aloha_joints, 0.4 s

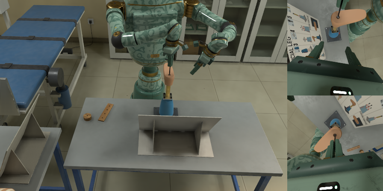R joints 85 5 -70 88 132 -138 -100, 436 23 1117, 0 1 -100, 78 -62 -1, 4. L joints 84 33 -69 77 146 -120 -36, 503 142 1118, -25 -40 -88, -84 54 -1, 70. Torso joints 403. Base. Camera 1615 -333 1868, -77 14 -62, 17 99 1
[1.464, 0.569, -1.200, 1.335, 2.553, -2.097, -0.628, 0.64, 1.477, 0.095, -1.227, 1.540, 2.300, -2.405, -1.742, 0.04, 0.403, 0.000, 0.000, 0.000]

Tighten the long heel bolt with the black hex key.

[1.464, 0.569, -1.200, 1.335, 2.553, -2.097, -0.628, 0.64, 1.504, 0.102, -1.272, 1.533, 2.287, -2.339, -1.584, 0.00, 0.403, 0.000, 0.000, 0.000]
